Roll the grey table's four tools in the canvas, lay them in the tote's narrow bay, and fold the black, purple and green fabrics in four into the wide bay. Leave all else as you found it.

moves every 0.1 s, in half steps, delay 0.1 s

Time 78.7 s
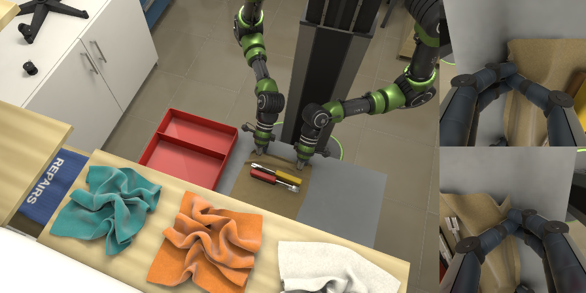C561 R521789408500600500536500593000t500499644i512502646m488503647e510723508 L558789393500600500464500407000t500500640i512496644m488496644e647730433

R499486496 L499484496
R499482496 L499482496
R499482496 L499484496
R498484498 L498486498
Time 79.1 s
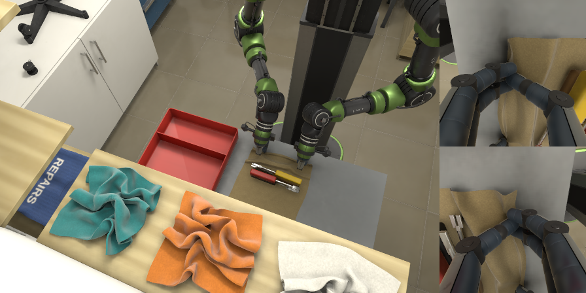C561 R520787408500600500536500593000t500499644i512502646m488502646e510723508 L558787392500600500464500407000t500500640i512496644m488497644e646730433

R500490498 L500490500
L500494500
hold
R500498500t500496501i500502500m500502500
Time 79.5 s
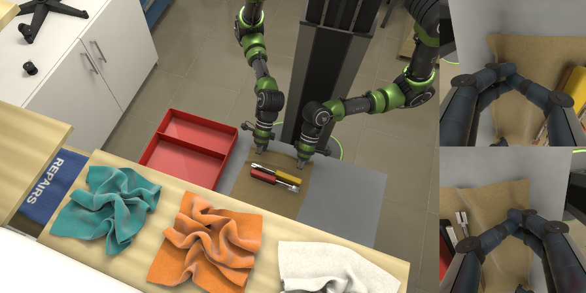C561 R520785407500600500536500593000t500499644i512502646m488502646e510723508 L557785392500600500464500407000t500500640i512496644m488497644e646730433

Lt500495498i500506497m500507497
Lt500501501i500501500m500502500
Rt500505498i500496498m500496498 Lt500507504i500496502m500497502
Rt500504499i500497499m500497499
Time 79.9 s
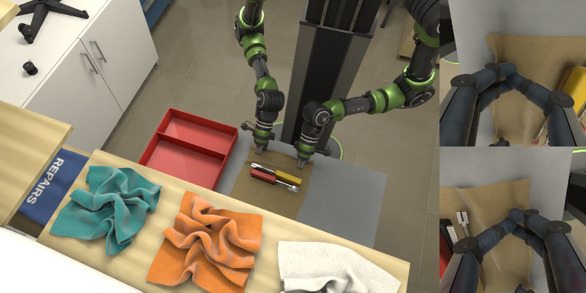C561 R520784407500600500536500593000t500496645i512504646m488504647e510723508 L557785392500600500464500407000t500501641i512496644m488496645e646730433

Rt500501500i500498500m500498500 Lt500504502i500498501
Ri500499500m500499500 Lt500501500i500501500m500500499
Rt500499500i500500499m500499500 Lt500492496i500507497m500507497
Rt500499500i500500499m500500499 Lt500484492i500513494m500513494
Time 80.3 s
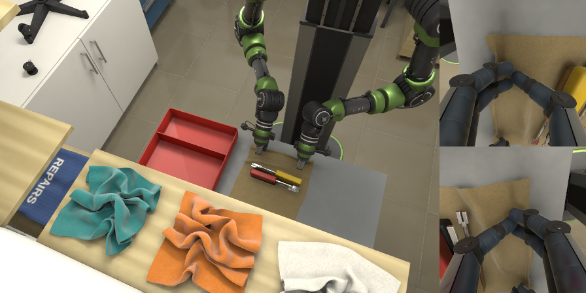C561 R520784407500600500536500593000t500496645i512504647m488504647e510723508 L557785392500600500464500407000t500506644i512493646m488494645e646730433

Lt500483491i500513494m500513494
Rt500501500i500499500m500499499 Lt500490495i500508496m500508496
Rt500501499m500498499 Lt500498499i500502499m500503499
Rt500502499i500498499 Lt500504502i500497501m500498501
Ri500498499 Lm500497501
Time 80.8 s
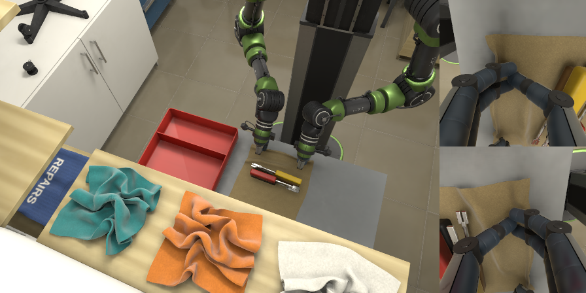C561 R520784407500600500536500593000t500496645i512504646m488504646e510723508 L557785392500600500464500407000t500503642i512496645m488496645e646730433

Lt500503501m500498501
hold
Lt500501500m500501500
Lt500492496i500506497m500507497
Lt500485492i500512495m500513494
Lt500484491i500513494m500513493
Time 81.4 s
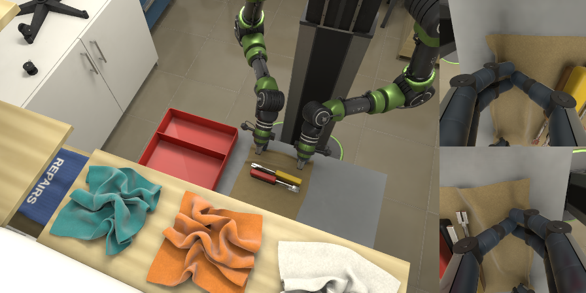C561 R520784407500600500536500593000t500496645i512504646m488504646e510723508 L557785392500600500464500407000t500505643i512494645m488495646e646730433

Lt500492497i500507498m500507497
Lt500499500i500501500m500501500
Rt500501500 Lt500504502i500497501m500497501
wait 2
Ri500499500
Lt500499500i500501500m500501500
Lt500492496i500507497m500507497
Rt500500499 Lt500484492i500513494m500513494
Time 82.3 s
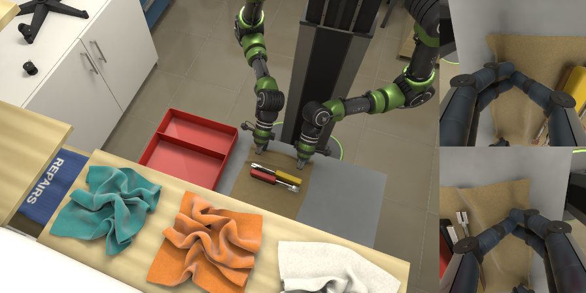C561 R520784407500600500536500593000t500496645i512504647m488504646e510723508 L557785392500600500464500407000t500505644i512494645m488494646e646730433

Lt500487493i500511495m500511495
Lt500495498i500505498m500505498
Rt500502499i500498499m500498499 Lt500502501i500499500m500499500
Lt500504502i500498501m500498501
Rt500499500i500501500m500500499 Lt500505501i500496501m500497501
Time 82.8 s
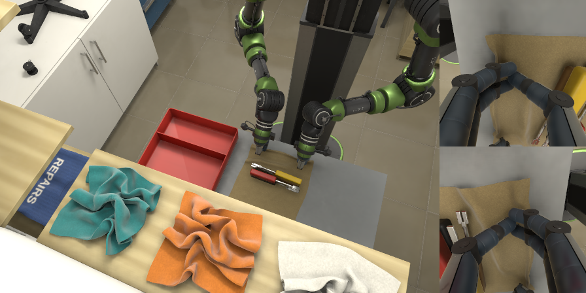C561 R520784407500600500536500593000t500496644i512503646m488504646e510723508 L557785392500600500464500407000t500503643i512495645m488496645e646730433

R502500502t500492501i500508500m500508500 L502500502t500510501i500491501m500491501
Rt500484501i500515500m500515500 L503500505502500500500t500516502i500486501m500486501
R503502505502500498500t500484501i500515500m500515501 L503502507t500515502i500487501m500486501
R503502507m500511501 L503502507t500509501
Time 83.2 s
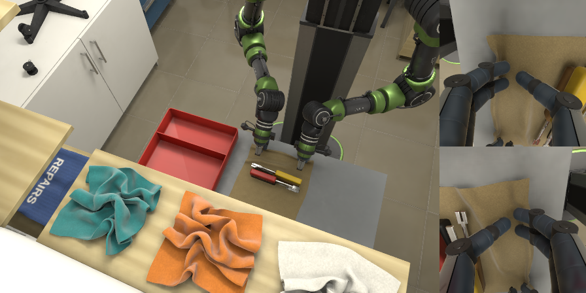C561 R520784407500600500536500593009t500486645i512512646m488512646e510723508 L557785392500600501464501407012t500515645i512486646m488486646e646730433

R503502507502500498500i500506500 L503502507502500498500
R501502506 L503502507504500499500
R503502507502500498500 L503502508
Rm500501500 L503502507
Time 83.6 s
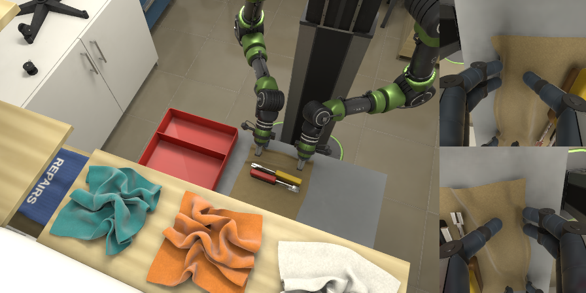C561 R521785408501600502536498593024t500478645i512520646m488520647e510723508 L558785393501600502464503407025t500521645i512480647m488479647e646730433

R501502504504500501500 L503502507
R501504504 L501502504
R502504502 L500504502
R500506500 L500506500
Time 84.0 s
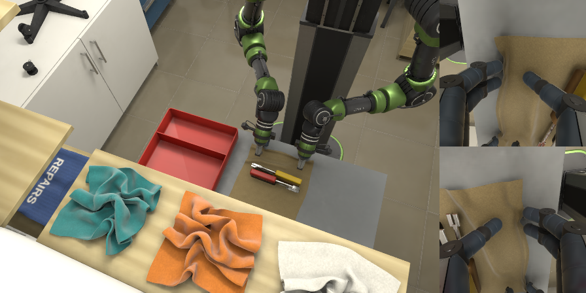C561 R521785409501600504536496593025t500478645i512520646m488520647e510723508 L558786394501600503464503407025t500521645i512480647m488479647e647730433

R500508500 L500508500
R500510500 L502510500
R502512502 L502512500
R502512500 L502512500
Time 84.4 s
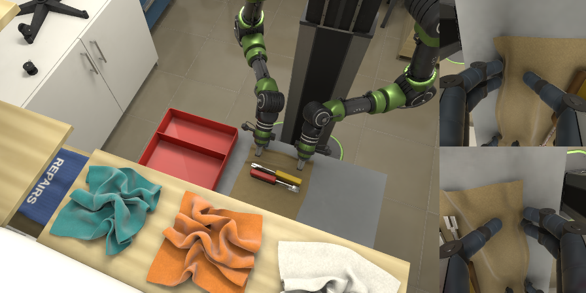C561 R521787409501600504536496593025t500478645i512520646m488520647e510723508 L558787394501600503464503407025t500521645i512480647m488479647e647730433

R500512500 L500512500
R500510500 L500510500
R500508500 L500508502
L502508502502500498500t500501501
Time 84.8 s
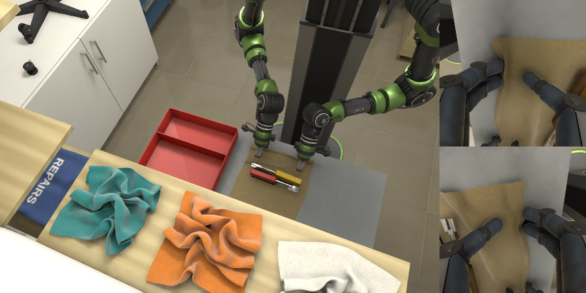C561 R521789409501600503536497593024t500479645i512520646m488520647e510723507 L558789394501600502464502407024t500520645i512480647m488479647e647730433

Rt500499501 L502508502t500502501
hold
hold
Rt500498501i500501500 L500508500i500501500m500502500
R500506500t500503499i500497499m500496499 L500508498t500497500i500504499m500505499
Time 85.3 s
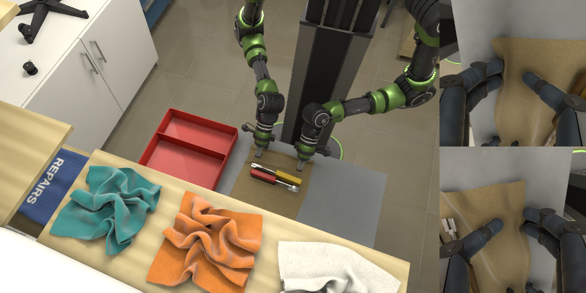C561 R521789409501600503536497593023t500480645i512520646m488520647e510723507 L558789394501600503464503407024t500520645i512480647m488479647e647730433

R498506498t500509497i500492498m500491497 L499508496t500491497i500509497m500510497
R499506496t500511496i500491497m500490497 Lt500483494i500515495m500515495
R499504496t500515494i500488496m500488496 L501506496t500482492i500515494m500515494
R499502496t500514494i500488496m500488496 L501502496t500486494i500512496m500512496
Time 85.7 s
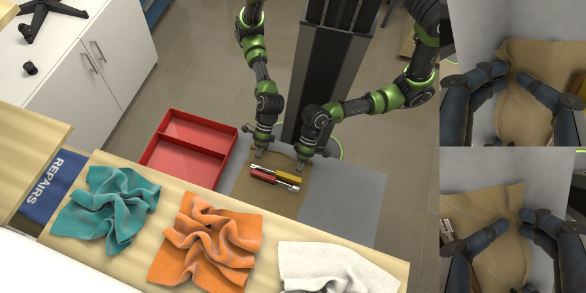C561 R521789408501600503536497593007t500488642i512514644m488512644e511723507 L558789393501600503464503407002t500509641i512490644m488490644e646730433

R499500496t500511496i500490497m500490497 L499500496t500491497i500508498m500509497
R499498496t500507498i500493498m500492498 L499500496
R499498496i500494499 L497500493i500507498m500507497
R497498493t500507498i500494499m500491497 L497500493t500492497i500508497m500508497
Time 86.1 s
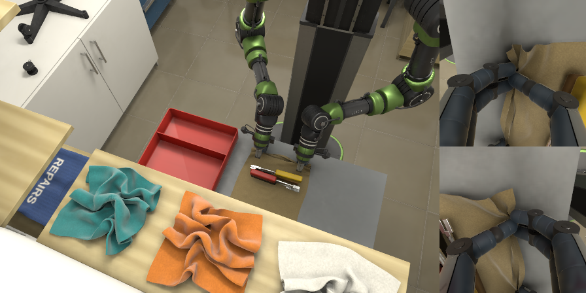C561 R520789407501600504536496593000t500497639i512505642m488506643e511724506 L558789392502600503464504407000t500503640i512495643m488495643e645730433

Ri500493498 L499500494m500509497
R499500496t500508497m500491497 L499500496
Rt500509496i500492497m500490496 Lt500491496i500508497m500510496
R500500498 Li500509497
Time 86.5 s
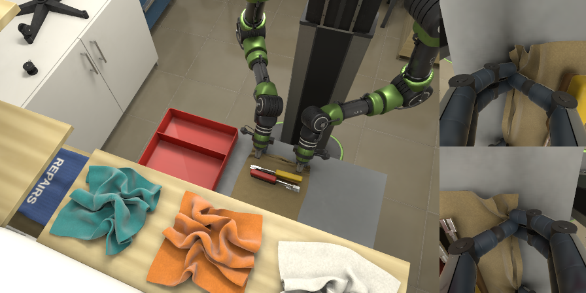C561 R520789406501600504536496593000t500498640i512504643m488505644e512724505 L557789391502600504464504407000t500503640i512496643m488495644e645731433

hold
Rt500509496i500492497 Lt500491495
Rm500489496 Lt500490495i500509496m500510496
hold
Rt500510495i500491496m500489495
Rm500489495 Lm500510495
R500498500t500511495i500491496 L500498498
R500494498 L500494498
R498488498m500488495 L500490498
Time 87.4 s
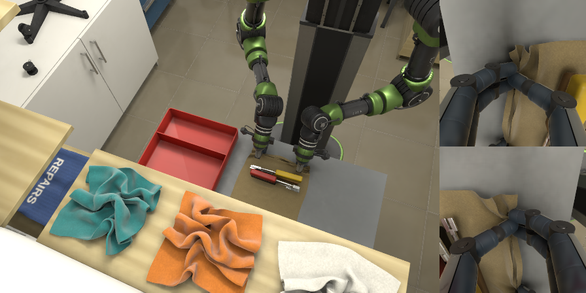C561 R520789406501600504536496593000t500498641i512504644m488505645e512724505 L557789391502600503464504407000t500503640i512496644m488496644e644731433

R499484496t500511494m500488494 L500484498i500509496
R499482496i500490495 L499482496m500510496
R499482496 L499482496i500509496
R498484498m500489495 L499484496
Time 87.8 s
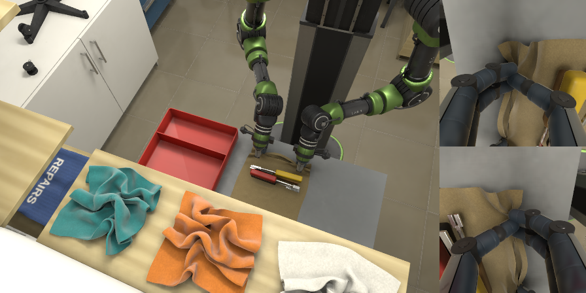C561 R520786405501600504536496593000t500499641i512504644m488503644e513724505 L557786391501600503464504407000t500502640i512497644m488497644e644731433

R500488498 L500488498t500490495
Li500509496
hold
Li500510496
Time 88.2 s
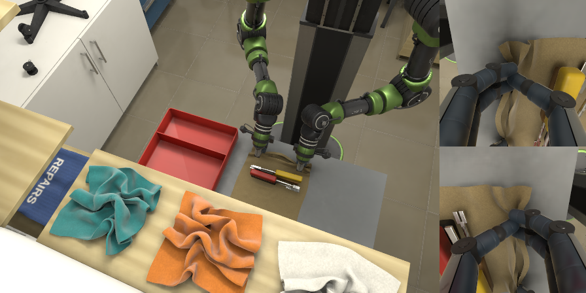C561 R519784405501600504536496593000t500499641i512504644m488503644e513725505 L557785390502600503464504407000t500502640i512497644m488497644e644731433

Lm500510495
hold
R500498500 L500498500t500489495i500510495
R498494498502500498500 L498496498502500500500
R497490492505500497500 L497490493506500499500
R494486485509500495500 L496486487511500496500m500511495
R493484481513500496500 L494482483513500494500t500489494
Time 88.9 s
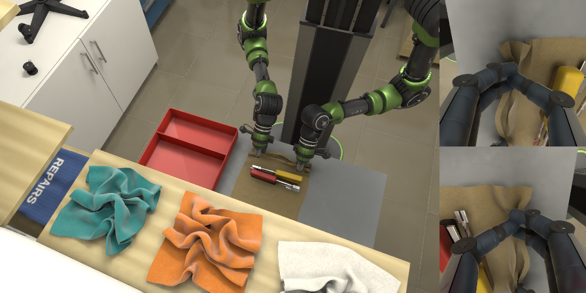C561 R519784404502600505536495593000t500499641i512504644m488503644e514725504 L557784390502600505464505407000t500502641i512497644m488497644e643731433

R493482479515500494500 L493480481515500494500
R493480479517500494500 L493480479515500494500i500511495
R493480479517500494500 L493480479515500494500
R491480476515500494500t500508496i500492497m500491496 L493480479515500494500
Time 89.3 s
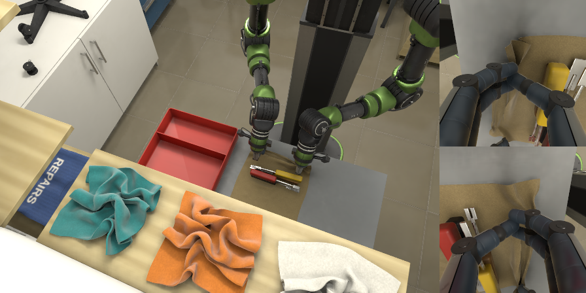C561 R518781401505599513536486592000t500499641i512504644m488503644e517728496 L555781387505599513464514408000t500502641i512497644m488498644e636732432

R491482476515500494500t500503499i500496499m500496498 L493482479515500494500
R491484476517500494500t500496502i500502501m500501500 L491484476515500494500
R492486475517500494500t500494503i500503502m500503501 L492488475517500494500
R490488472517498494500i500503501 L490490474517500494500t500488494
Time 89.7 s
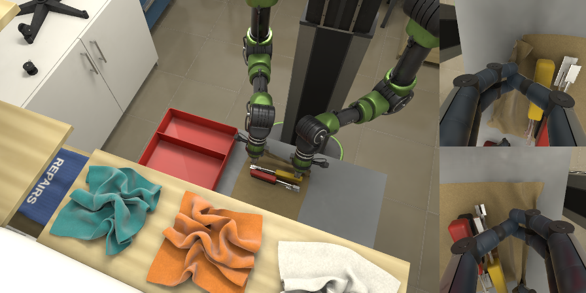C561 R516778397509597523535476590000t500498642i512504645m488504645e519731486 L554778383509597523465524409000t500502641i512498644m488498644e628733429

R490490472515500494500 L490492472515500494500
R490494472517500494500t500502499i500498499m500498499 L490494474515500494500
R490496472517500494500t500510495i500492496m500492496 L490496474515500494500m500512494
R490498474515500494500t500518490i500486493m500486493 L492498475515500494500
